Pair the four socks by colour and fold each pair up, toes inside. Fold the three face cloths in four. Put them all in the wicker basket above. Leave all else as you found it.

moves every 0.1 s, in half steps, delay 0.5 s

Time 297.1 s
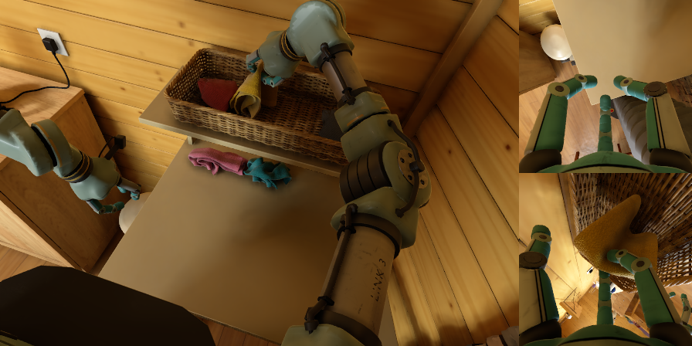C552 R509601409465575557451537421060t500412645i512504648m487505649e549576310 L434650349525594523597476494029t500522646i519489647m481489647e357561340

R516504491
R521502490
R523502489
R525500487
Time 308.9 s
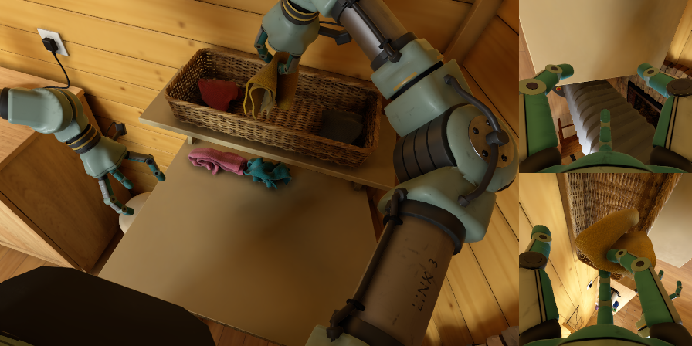C552 R515579386489587548439532428059t500412645i512504648m488506649e557554303 L442647352550586486581460544100t500558647i550471646m450471646e351571336

R479504438486530507500 L514494503470482485500e504550493
R478512440486534509500 L516494503471482483500e504552491
R478520440485538511500 L516494503471482483500e506550491
R478526440485540511500 L516494503471482483500e508550491
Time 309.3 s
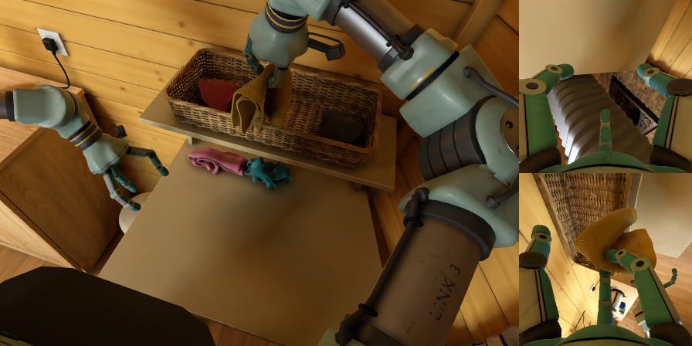C552 R510579373493590543428526435059t500412645i512504648m489506649e561548300 L444647354559577478571462559100t500558647i550471646m450471646e350579335

R480532442483542511500 L514496503472482486500e506548489
R481536447483542511500 L514496503472482486500e506546489
R484540452483542511500 L514494503474482486500e507548487
R484540460485540511500 L514494503474484486500e509548488
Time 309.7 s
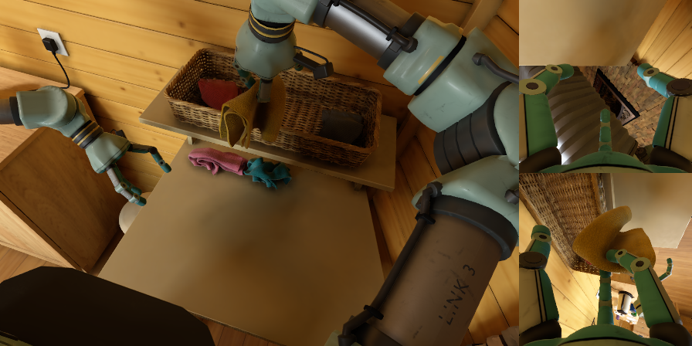C552 R507580364497593537417518448059t500412645i511503648m489506649e561542297 L447646354568568472561468572100t500558647i550471646m450471646e350587333

R487540466485538511500 L512494503476484489500e509548486
R489542473486534509500 L512496501476486489500e509546486
R492546478487534505500 L512496501478486489500e509542486
R494552482487532503500 L512496501480486489500e509540486
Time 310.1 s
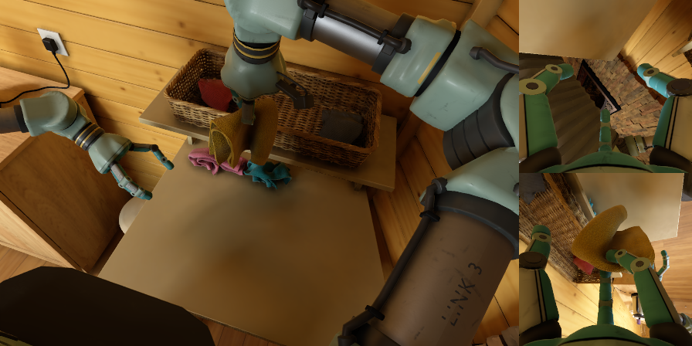C552 R503586354499596529406509468059t500412645i511503648m489506649e560538296 L449645355577557469551475582100t500558647i550471646m450471646e350594331

R495556485487532503500 L510496502482486490500e509536488
R495560485487532503500 L510494500484488490500e510532490
R497562487487532503500 L508496500484490490500e508528490
R497562487489530504500 L508496500485492493500e510526492
